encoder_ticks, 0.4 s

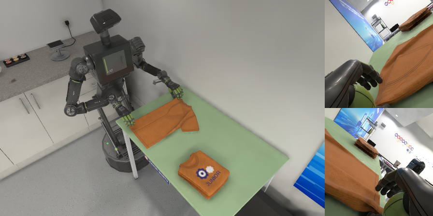R joints 2 33 -63 126 -48 -71 74, 360 -81 833, 52 3 -85, 85 3 52, 44, tips 15 17 125, 21 76 125, 4 76 125, -12 77 122, -28 78 110. L joints -38 13 21 126 36 -25 -15, 346 341 830, 52 2 -85, -85 -3 -52, 44, tips 15 -17 124, 21 -76 125, 4 -76 125, -12 -76 121, -28 -79 109. Torso joints 445. Base. Camera 1399 -516 1986, -61 41 -68, 60 80 -4
2070,2419,1330,3486,1500,1239,2894,44,15,17,125,21,76,125,4,76,125,-12,77,122,-28,78,110,1619,2195,2285,3483,2461,1764,1876,44,15,-17,124,21,-76,125,4,-76,125,-12,-76,121,-28,-79,109,445,0,0,2048

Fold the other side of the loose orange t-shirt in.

2063,2421,1329,3510,1498,1225,2879,44,15,17,125,21,77,125,4,76,125,-12,76,122,-28,79,110,1604,2195,2296,3507,2464,1755,1883,43,15,-18,124,21,-76,125,4,-76,125,-12,-76,121,-28,-79,109,445,0,0,2048
